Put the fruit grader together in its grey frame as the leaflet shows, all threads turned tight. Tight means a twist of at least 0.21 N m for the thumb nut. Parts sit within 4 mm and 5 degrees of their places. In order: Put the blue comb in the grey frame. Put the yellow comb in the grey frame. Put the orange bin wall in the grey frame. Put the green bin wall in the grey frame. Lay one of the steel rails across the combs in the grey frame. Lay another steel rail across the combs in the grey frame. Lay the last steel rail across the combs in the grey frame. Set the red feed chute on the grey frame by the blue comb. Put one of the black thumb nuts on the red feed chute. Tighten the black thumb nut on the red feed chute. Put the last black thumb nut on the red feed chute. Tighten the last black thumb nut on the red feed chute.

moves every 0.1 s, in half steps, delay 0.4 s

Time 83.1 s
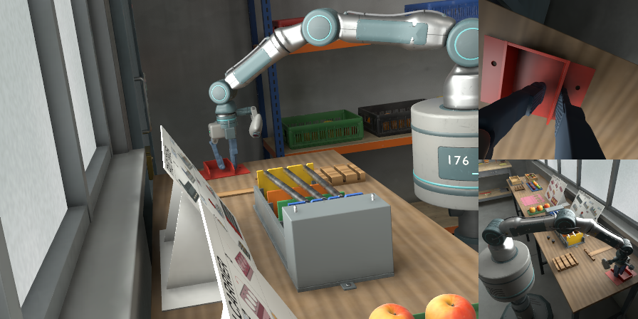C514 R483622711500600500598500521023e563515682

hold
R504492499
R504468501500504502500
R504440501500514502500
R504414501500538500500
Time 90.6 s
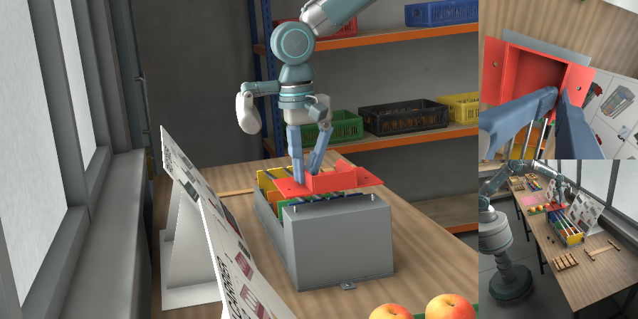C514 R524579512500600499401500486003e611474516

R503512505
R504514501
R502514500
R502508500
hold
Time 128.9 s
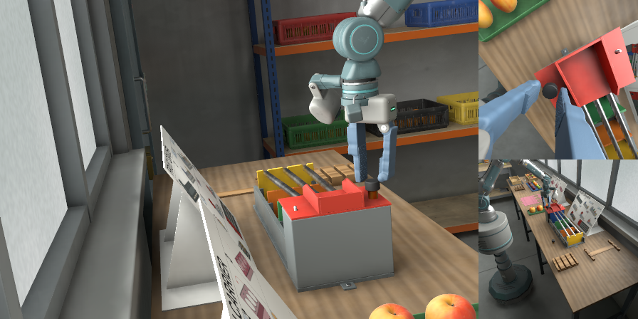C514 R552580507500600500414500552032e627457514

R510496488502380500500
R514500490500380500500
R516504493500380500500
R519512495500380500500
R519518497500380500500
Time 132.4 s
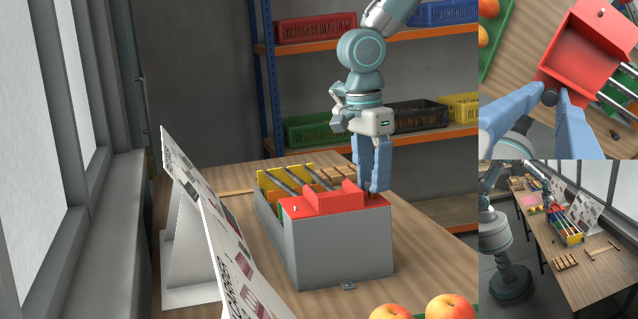C514 R554585508499600500469500595026e625458515

R504498503502500500506
hold
R502496500500500500500
R500492500500492500500
R496478499500450500500
R492464499500406500500
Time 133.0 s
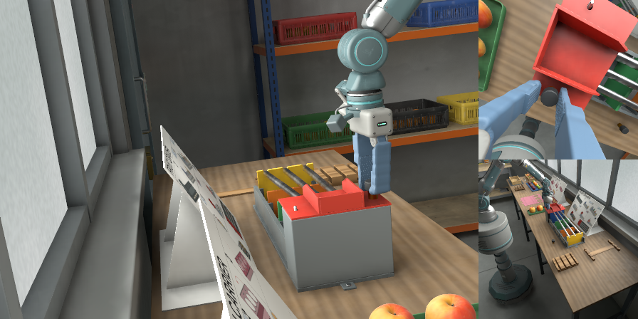C514 R554586509500600500473500596032e626458515

R493468495502382500500
R494486491502376500500
R495496485500376500500
R497498483500376500500
R503498484500376500500
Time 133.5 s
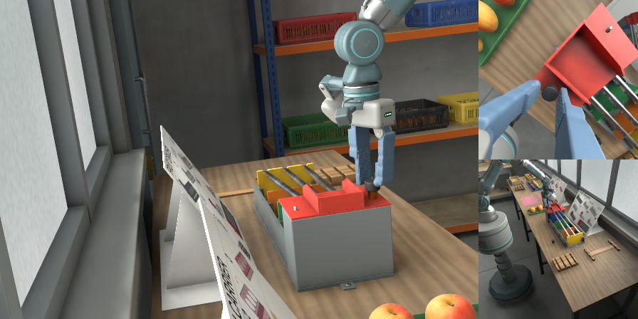C514 R553581508500600500435500576032e627457515

R507498485502376500500
R510502488500378500500
R512510488500386500500
R509520494500426500500
R507524497500470500500
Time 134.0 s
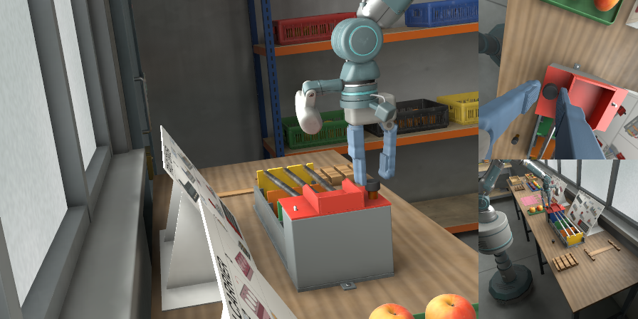C514 R552581504500600500403500475032e626457513

R502516500
hold
hold
hold
R504498501
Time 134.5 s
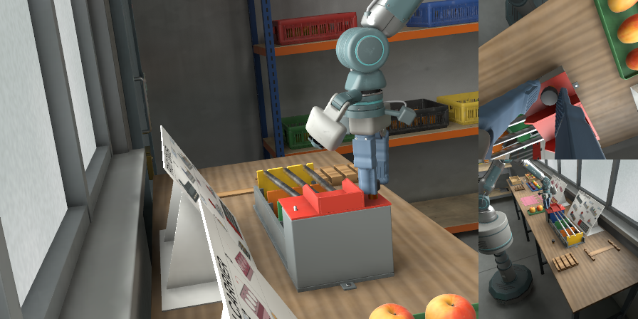C514 R553585502500600500440500420032e625458512

R504498501500500500468
R504498503
R503496505500508500500
R501496506500544502500
R498496510500582502500
R498496512500604500500
R499496514500610500500
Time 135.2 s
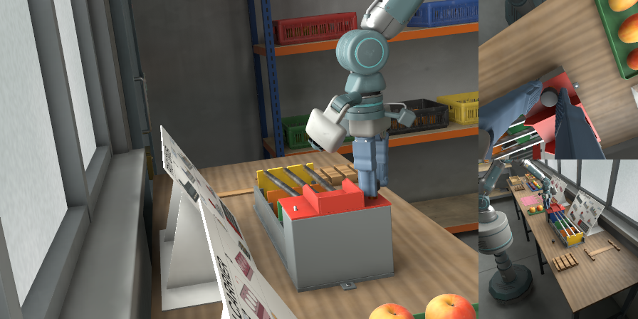C514 R553586503500600500439500421027e625459512

R501496514498610500500
R503496515498608502500
R506496513500608502500
R510498512500610500500
R510498510500612498500
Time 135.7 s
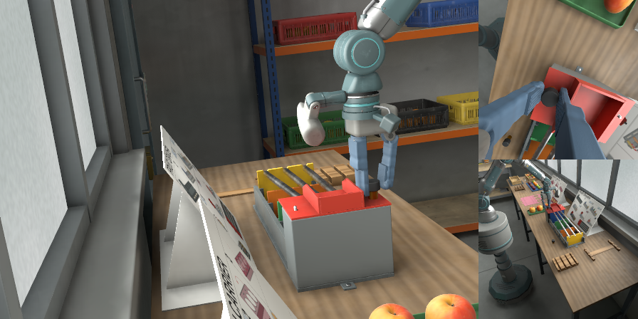C514 R552586505500600500401500487026e624459513

R512498510500604498500
R511498508500568500500
R508498503500528500500
hold
hold
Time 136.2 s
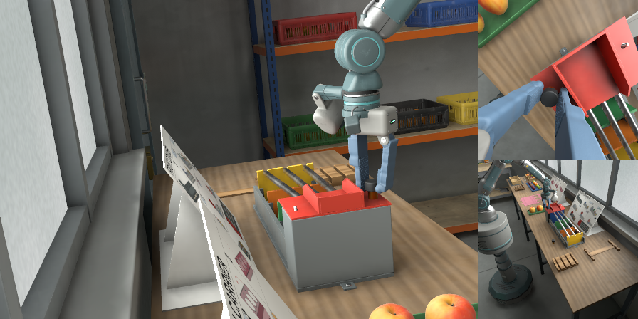C514 R553586508499600500432499574027e625458514

R506498503498532500500
R508498503498556500500
R508498503498546500500
hold
hold
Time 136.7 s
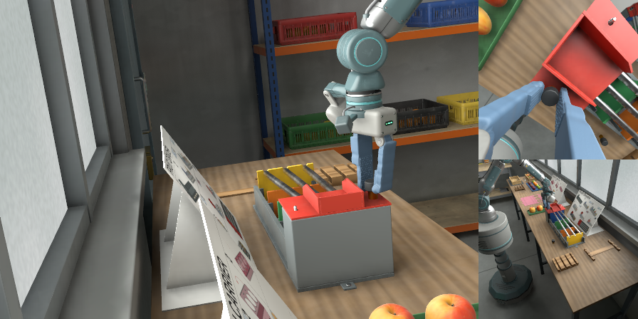C514 R554586508499600501450499586026e625458514

R502496502500502500500
hold
hold
R502496502500502500511
hold
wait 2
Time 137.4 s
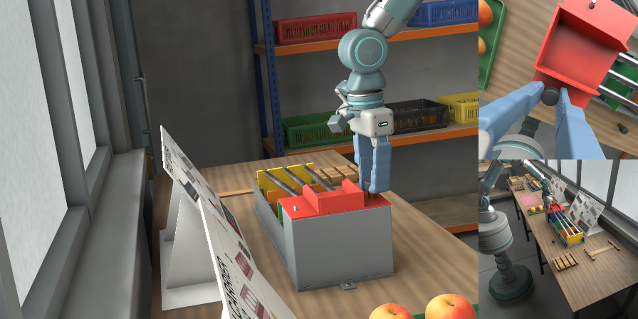C514 R555586509500600500473500596026e626458515

R502494500
R502472500
R503450505500498500500
R505442515500482500500
R507452530500464500500
R509476548500446500500
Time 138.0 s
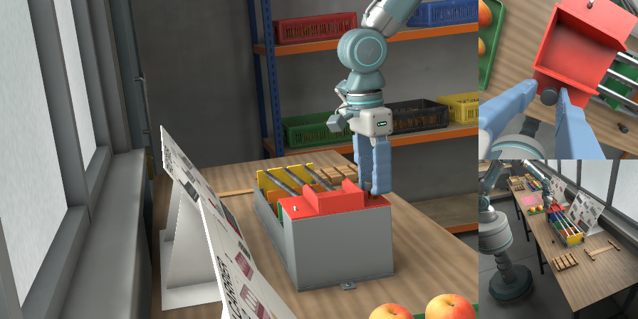C514 R554585509500600500473500596037e626458515

R511500563500434500500
R514516570500428500500
R512520569502426500500
R512522567502426500500
R514526566502426500500
